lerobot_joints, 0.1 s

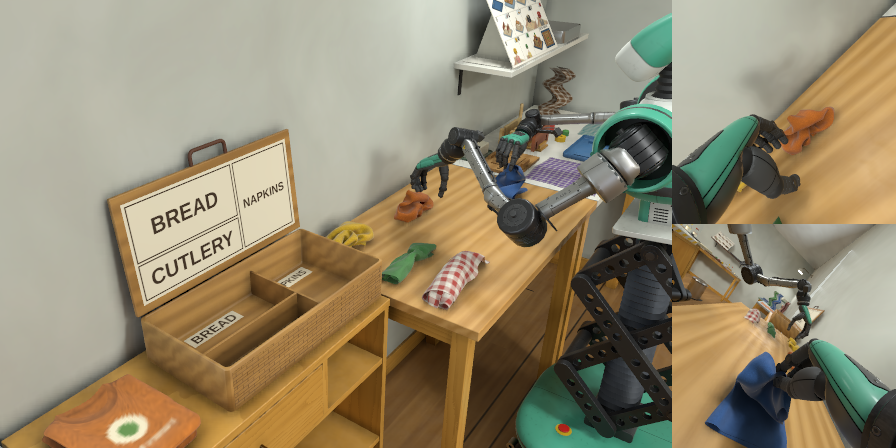R joints 50 55 -54 67 140 -78 -99, 497 -246 886, 3 54 -84, 3 84 54, 0, tips 20 46 125, 27 57 127, 4 44 123, -12 47 121, -28 49 109. L joints 46 28 -37 97 30 -79 27, 583 129 918, 0 0 -100, -98 18 0, 50, tips 15 -14 125, 21 -79 125, 4 -79 126, -13 -79 122, -28 -82 110. Torso joints 272. Base. Camera -218 1688 1712, 53 -71 -46, -80 -59 0
{"right_j1.pos": 50.4, "right_j2.pos": 54.8, "right_j3.pos": -53.7, "right_j4.pos": 66.6, "right_j5.pos": 140.3, "right_j6.pos": -77.8, "right_j7.pos": -99.0, "right_grip.pos": 0, "right_thumb_x.pos": 19.6, "right_thumb_y.pos": 45.7, "right_thumb_z.pos": 124.6, "right_index_x.pos": 27.1, "right_index_y.pos": 56.6, "right_index_z.pos": 127.3, "right_middle_x.pos": 4.3, "right_middle_y.pos": 44.1, "right_middle_z.pos": 123.4, "right_ring_x.pos": -12.1, "right_ring_y.pos": 47.4, "right_ring_z.pos": 121.1, "right_little_x.pos": -28.0, "right_little_y.pos": 48.5, "right_little_z.pos": 109.3, "left_j1.pos": 46.4, "left_j2.pos": 28.3, "left_j3.pos": -37.4, "left_j4.pos": 96.9, "left_j5.pos": 30.4, "left_j6.pos": -79.4, "left_j7.pos": 27.0, "left_grip.pos": 52, "left_thumb_x.pos": 14.8, "left_thumb_y.pos": -14.2, "left_thumb_z.pos": 124.6, "left_index_x.pos": 20.8, "left_index_y.pos": -79.0, "left_index_z.pos": 125.3, "left_middle_x.pos": 3.8, "left_middle_y.pos": -79.3, "left_middle_z.pos": 125.5, "left_ring_x.pos": -12.8, "left_ring_y.pos": -79.3, "left_ring_z.pos": 121.8, "left_little_x.pos": -27.7, "left_little_y.pos": -82.2, "left_little_z.pos": 109.5, "t1.pos": 271.6, "forward.pos": 0.0, "left.pos": 0.0, "turn_left.pos": 0.0}

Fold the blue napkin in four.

{"right_j1.pos": 51.7, "right_j2.pos": 55.9, "right_j3.pos": -54.9, "right_j4.pos": 74.5, "right_j5.pos": 135.5, "right_j6.pos": -70.7, "right_j7.pos": -92.2, "right_grip.pos": 0, "right_thumb_x.pos": 18.4, "right_thumb_y.pos": 73.1, "right_thumb_z.pos": 109.8, "right_index_x.pos": 19.8, "right_index_y.pos": 35.5, "right_index_z.pos": 118.5, "right_middle_x.pos": 4.9, "right_middle_y.pos": 39.4, "right_middle_z.pos": 120.7, "right_ring_x.pos": -12.1, "right_ring_y.pos": 47.4, "right_ring_z.pos": 121.2, "right_little_x.pos": -27.9, "right_little_y.pos": 48.5, "right_little_z.pos": 109.3, "left_j1.pos": 46.4, "left_j2.pos": 28.3, "left_j3.pos": -37.4, "left_j4.pos": 96.9, "left_j5.pos": 30.3, "left_j6.pos": -79.4, "left_j7.pos": 27.1, "left_grip.pos": 52, "left_thumb_x.pos": 14.9, "left_thumb_y.pos": -14.0, "left_thumb_z.pos": 124.6, "left_index_x.pos": 20.8, "left_index_y.pos": -79.1, "left_index_z.pos": 125.3, "left_middle_x.pos": 3.8, "left_middle_y.pos": -79.6, "left_middle_z.pos": 125.5, "left_ring_x.pos": -12.8, "left_ring_y.pos": -79.5, "left_ring_z.pos": 121.8, "left_little_x.pos": -27.6, "left_little_y.pos": -82.4, "left_little_z.pos": 109.5, "t1.pos": 271.5, "forward.pos": 0.0, "left.pos": 0.1, "turn_left.pos": 0.0}
